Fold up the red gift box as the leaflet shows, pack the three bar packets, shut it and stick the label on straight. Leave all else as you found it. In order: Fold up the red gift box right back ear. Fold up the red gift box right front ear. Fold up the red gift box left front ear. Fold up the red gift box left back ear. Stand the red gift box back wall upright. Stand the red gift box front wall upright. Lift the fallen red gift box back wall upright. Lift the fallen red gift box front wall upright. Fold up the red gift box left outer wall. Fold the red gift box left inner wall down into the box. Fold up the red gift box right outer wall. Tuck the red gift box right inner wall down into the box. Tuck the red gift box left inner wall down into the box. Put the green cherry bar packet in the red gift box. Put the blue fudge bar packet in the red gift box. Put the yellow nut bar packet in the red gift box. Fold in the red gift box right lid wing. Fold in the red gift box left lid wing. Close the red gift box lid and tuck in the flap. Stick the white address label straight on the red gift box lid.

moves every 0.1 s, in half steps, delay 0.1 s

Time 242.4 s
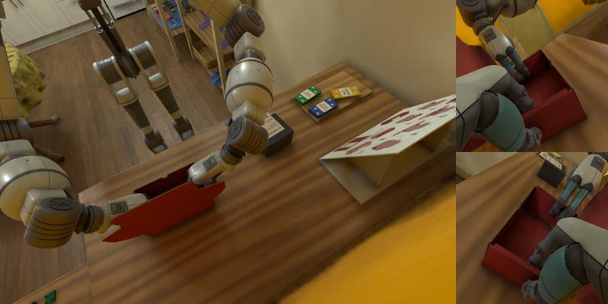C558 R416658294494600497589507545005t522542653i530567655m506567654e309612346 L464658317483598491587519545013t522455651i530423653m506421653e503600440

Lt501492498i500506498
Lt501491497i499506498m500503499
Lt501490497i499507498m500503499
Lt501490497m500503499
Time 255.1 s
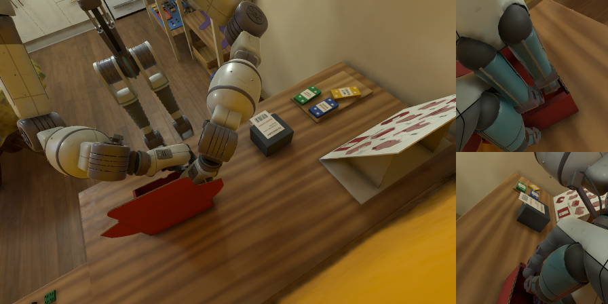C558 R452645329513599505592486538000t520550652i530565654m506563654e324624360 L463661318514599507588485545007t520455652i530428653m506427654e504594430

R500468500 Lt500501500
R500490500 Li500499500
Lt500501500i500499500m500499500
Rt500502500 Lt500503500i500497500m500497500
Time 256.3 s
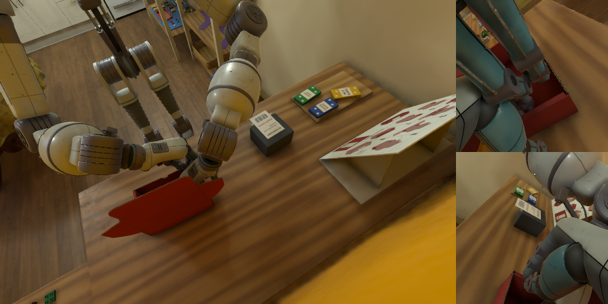C558 R452639330513599505592486537000t520551653i530565654m506563654e325622358 L463662318514599507588485545042t522476653i530414655m506414654e504594431

hold
R492498500i500499500
R462480494t500496500i500504501m500506501
R431468483500498500500t500487500i500514501m500514501 L500498502
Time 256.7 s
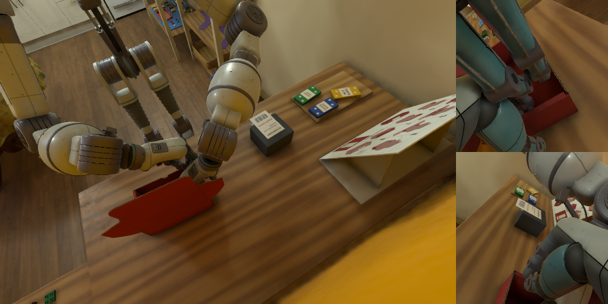C558 R451639330513599505592486537000t520551653i530566655m506564654e325622358 L463662318514599507588485545037t522471653i530414655m506414654e504594431

R412474462502498498500t500481500i500514500m500519500 L500480502497500507500
R409490451503496497500i500514499m500515499 L502460500494502512500
R413500442503496497500t501491500e441486493 L506444501493502516500
R417500439502494498500t501497500m500503500e447484491 L505434503492502518500
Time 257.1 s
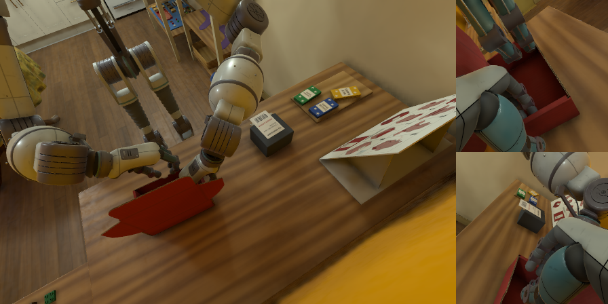C558 R434634322514599506591484539029t520533653i530582654m506583654e312620356 L463657318509600504589490545036t522471654i530414655m506414654e505593433

R417502439502494498500e449482491 L500426516490502521500
R414502437502494500500t501499500 L489422531489502525500
R415500439502496498500 L479424546486500530500
R422500444502496498500 L478436550488500529500
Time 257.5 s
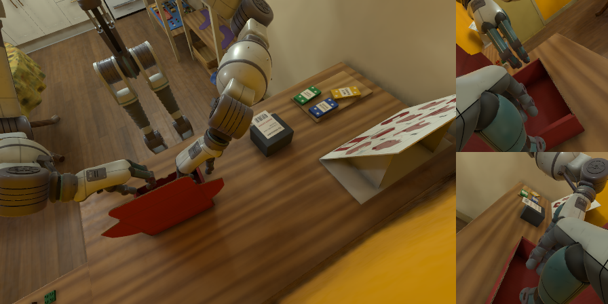C558 R417634309516598507589482542033t521531653i530585654m506585654e301616354 L461641322494600496589507544037t522470654i530414655m506414654e510592439

R451502466 L485464534492500518500e512504546
L494488512
R502500498
R502502500
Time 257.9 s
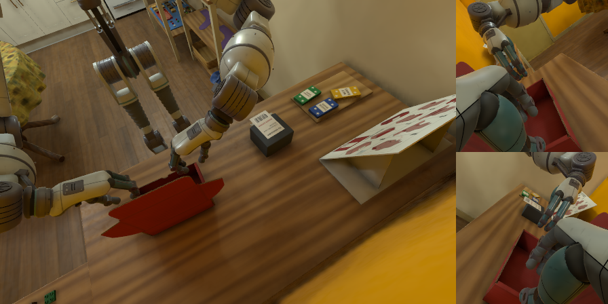C558 R409634303518598508588481544033t521531653i530585654m506585654e295613353 L458634327484598491588519544037t522470654i530414655m506414654e512593449

hold
hold
L498498502
R500498500 L498498500
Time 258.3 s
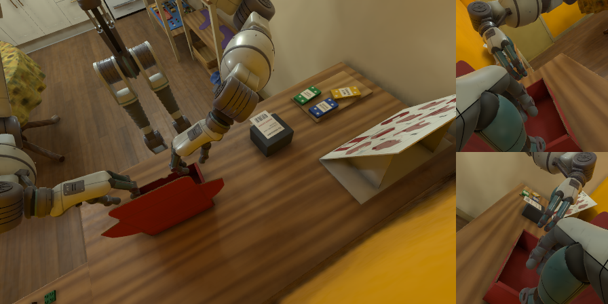C558 R409634303517598508588481544033t521531653i530585654m506585654e295613352 L458635327484598491588519544037t522470654i530414655m506414654e512593449

R500498500 L500498500
hold
hold
hold
R516526478496502511500m500501500 L469500489t499497500i500503500m500502500
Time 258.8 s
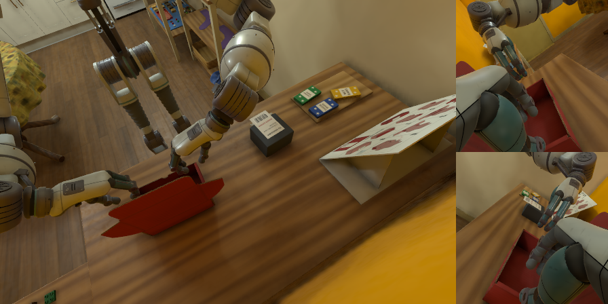C558 R409634303517598508588481544033t521531653i530585654m506585654e295613352 L458634327484598491588519544037t522470654i530414655m506414654e512593449

R532554458491502523500 L438500477502498500500t499495500i500505500m500504500
R535568455489502525500 L417500469502496498500t500495500i500505500
R523566466488502521500 L421502468502496498500t500495500i500505500m500504500
R513558485491502516500 L420498471502498498500t500495500i500505500m500504500
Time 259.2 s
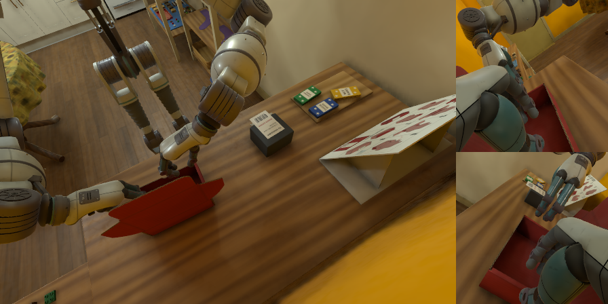C558 R413642297506600504590493543033t521531653i530585654m506586654e302611348 L449634323484598492587518545028t521466654i530418655m506417654e509595444

R505552497492500512500 L418498473502498498500t500495500i500505500m500504500
R500548502493500508500 L420498473t500495500i500505500m500504500
R500546502495500505500 L420502473500496498500t500495500i500505500m500504501
R500544500497500505500 L422504472500496498500t500495500i500505500m500504501e470506456
